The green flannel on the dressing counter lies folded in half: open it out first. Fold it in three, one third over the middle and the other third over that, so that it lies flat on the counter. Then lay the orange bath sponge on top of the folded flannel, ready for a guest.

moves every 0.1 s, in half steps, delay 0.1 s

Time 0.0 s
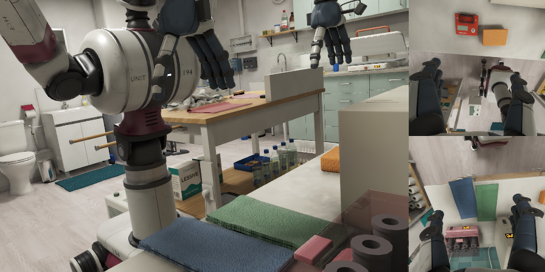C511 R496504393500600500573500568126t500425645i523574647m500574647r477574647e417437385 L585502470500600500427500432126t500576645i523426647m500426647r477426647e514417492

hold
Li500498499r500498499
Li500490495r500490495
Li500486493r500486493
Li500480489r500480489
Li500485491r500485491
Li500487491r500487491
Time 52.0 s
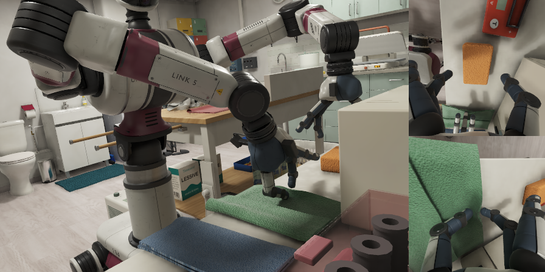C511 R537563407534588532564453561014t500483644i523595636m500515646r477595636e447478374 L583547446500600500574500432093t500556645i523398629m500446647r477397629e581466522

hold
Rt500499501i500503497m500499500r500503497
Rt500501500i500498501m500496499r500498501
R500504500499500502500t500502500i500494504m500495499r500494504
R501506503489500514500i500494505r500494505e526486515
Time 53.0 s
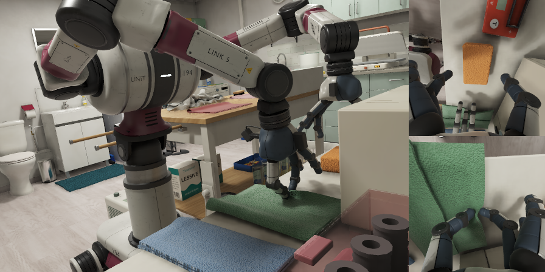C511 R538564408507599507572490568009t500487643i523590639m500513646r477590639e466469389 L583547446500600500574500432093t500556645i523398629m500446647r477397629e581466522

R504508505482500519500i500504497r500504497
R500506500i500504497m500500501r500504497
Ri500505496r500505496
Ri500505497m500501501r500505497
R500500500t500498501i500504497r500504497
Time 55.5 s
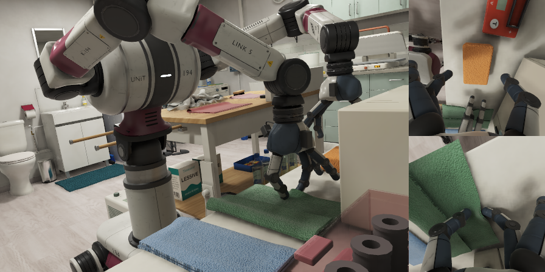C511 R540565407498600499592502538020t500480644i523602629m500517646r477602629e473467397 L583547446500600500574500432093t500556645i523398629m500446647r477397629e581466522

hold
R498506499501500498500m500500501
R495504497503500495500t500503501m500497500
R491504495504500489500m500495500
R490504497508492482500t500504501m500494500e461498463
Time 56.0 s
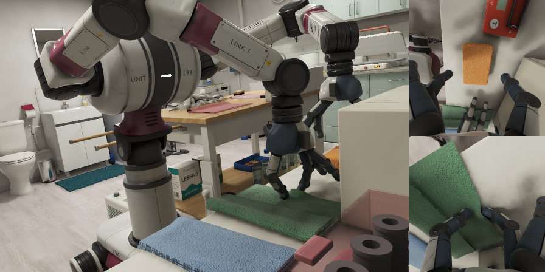C511 R539565406502600501593498536015t500483644i523602629m500515647r477602629e471465395 L583547446500600500574500432093t500556645i523398629m500446647r477397629e581466522

R490502497512482477500t500504501m500495500
R492502498513476475500t500504501m500495500
R494502499512472477500t500504501m500494500
R496502500509468485500t500504501m500494500
R497500501507470492500t500504500m500494499
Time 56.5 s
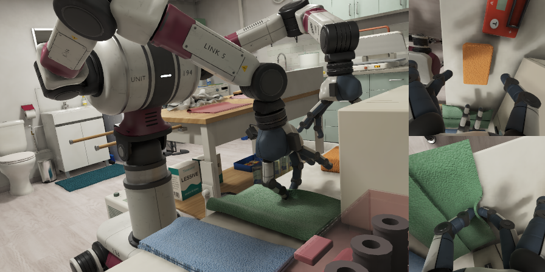C511 R537564406519597513581477554002t500489645i523602629m500509648r477602629e459467384 L583547446500600500574500433093t500556645i523398629m500446647r477397629e581466522

R499500502504480498500t500505500m500493499
R500502500501492498500t500506500m500492499
Rt500503499m500494498
Rt500508496i500497502m500487494r500497502
Rt500512495i500495505m500481491r500495505
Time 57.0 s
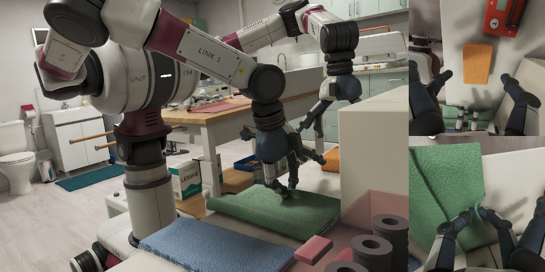C511 R537563406519597515576475561001t500490646i523602630m500509649r477602630e458469383 L583547446500600500574500432093t500556645i523398629m500446647r477397629e581466522

R497496498501494498500t500512495i500494505m500480491r500494505
R491486492500486496500i500494505m500481491r500494505
R485478486501476494500i500493506r500493506
R481470482501472491500i500495504r500495504
R473466475503478490500i500497502r500497502
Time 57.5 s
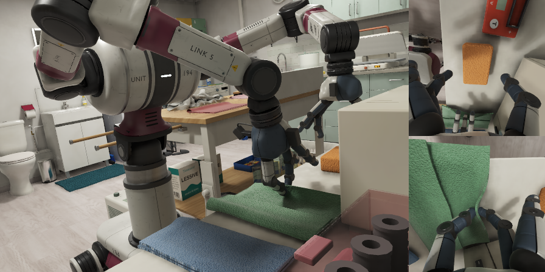C511 R534559404521596519565472571000t500490646i523592638m500508648r477592638e452468379 L583547446500600500574500432093t500556645i523398629m500446647r477397629e581466522

R465466465505484491500e436508467
R457476458507490488500
R453488454510494487500i500498501r500498501
R452498455513496487500
R456508457513500487500i500498501r500497501
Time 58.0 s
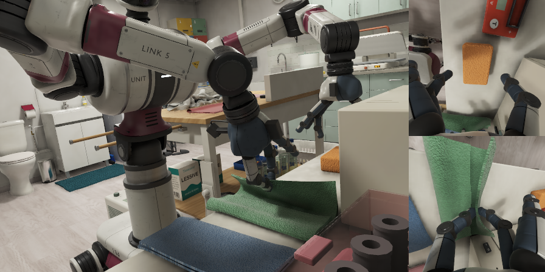C511 R523553393529591528554460574000t500490646i523588641m500508648r477588641e432472371 L583547446500600500574500432093t500556645i523398629m500446647r477397629e581466522

R460518462512506491500i500497502r500497502
R466522468512508495500i500496502r500496502
R475518476510508499500r500496502
R482512483505506499500r500498501
R492508490503504499500i500498501r500497501
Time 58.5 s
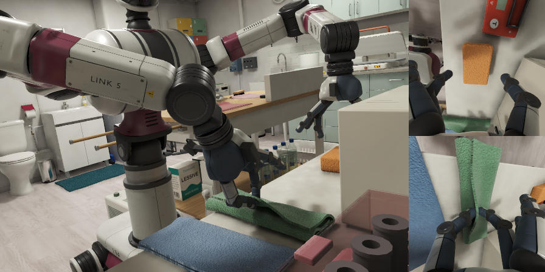C511 R515558386536587534556451567000t500490646i523583643m500508648r477582643e420478367 L583547446500600500574500432093t500556645i523398629m500446647r477397629e581466522

Ri500497501
hold
Ri500498501r500497501
Ri500497501
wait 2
R501500503
hold
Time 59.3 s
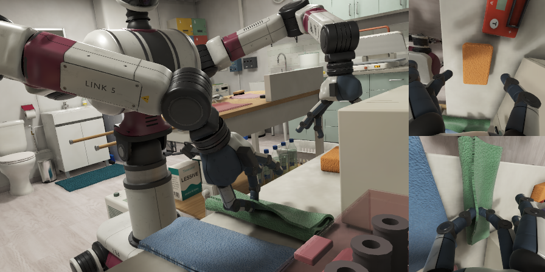C511 R515558385536587535556450566000t500490646i523577645m500508648r477578645e420479367 L583547446500600500574500432093t500556645i523398629m500446647r477397629e581466522

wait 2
Rt500510495i500503499m500484492r500502499
Rt500501498i500512494m500494496r500511494
Rt500492499i500516491m500506498r500517490
Rt500489499i500517489m500510498r500519488
Rt500489500i500515490m500512499r500516489
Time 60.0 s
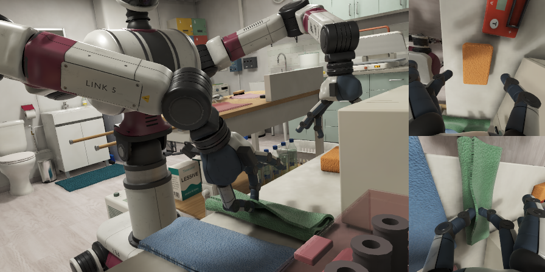C511 R515558386536587535556450566009t500485645i523592637m500512646r477593636e420479367 L583547446500600500574500432093t500556645i523398629m500446647r477397629e581466522

Rt500493500i500510492m500508500
Rt500497500i500506495m500503500
hold
R500494500t500498500m500501500
R499482497
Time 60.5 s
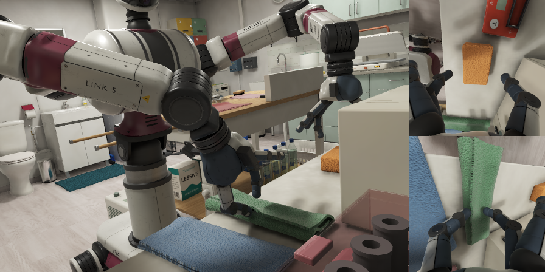C511 R515558386536587535556450566023t500479645i523602629m500520646r477603629e420479367 L583547446500600500574500433093t500556645i523398629m500446647r477397629e581466522

R499472497498500503500t500501500m500499500
R502472504491502511500t500501500m500499500
R508478510485504517500e532460512
R510488511481506524500e550458518
R510496511477506526500
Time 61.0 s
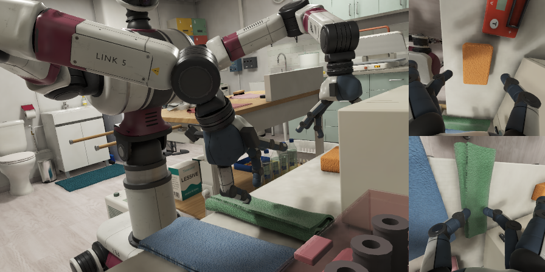C511 R516552387527593525563463569023t500479645i523602629m500519646r477603629e426470370 L583547446500600500574500433093t500556645i523398629m500446647r477397629e581466522

R513498510477506526500
R514500511477506526500
R514500511477508526500
R512500512480506523500
R508500510484504516500
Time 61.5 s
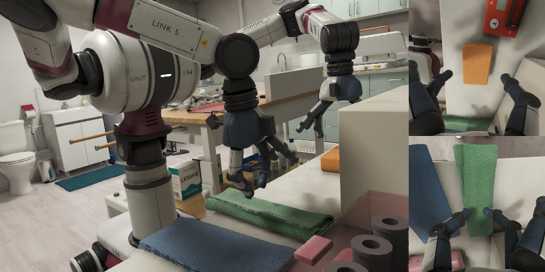C511 R519552389505600505572493569023t500479645i523602629m500519646r477603629e445460379 L583547446500600500574500432093t500556645i523398629m500446647r477397629e581466522

R504502505489502510500
R503500502
R502498501499500502500
hold
R500500500
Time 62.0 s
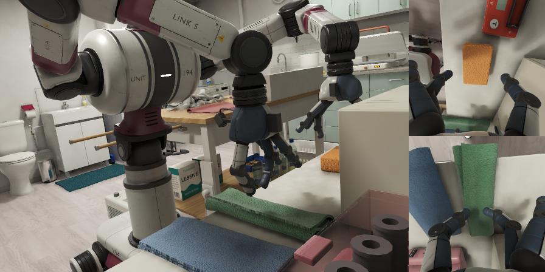C511 R520552390500600500573500568023t500479645i523602629m500519646r477603629e449458382 L583547446500600500574500432093t500556645i523398629m500446647r477397629e581465522

R502510501
R503524502
R504534505502500501500
R502540504e512526495
R503538499e510526494
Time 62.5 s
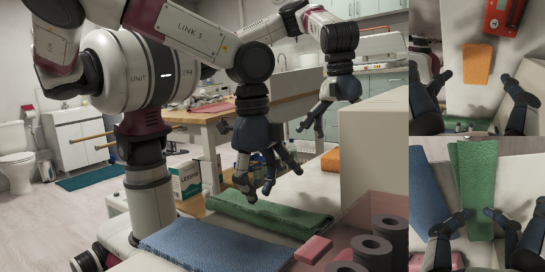C511 R520558390499600501573500568023t500479645i523602629m500519646r477603629e451462381 L583547446500600500574500432093t500556645i523398629m500446647r477397629e581466522

R504530493e508522495
R506518482
R509508473
R509504466
R510502464
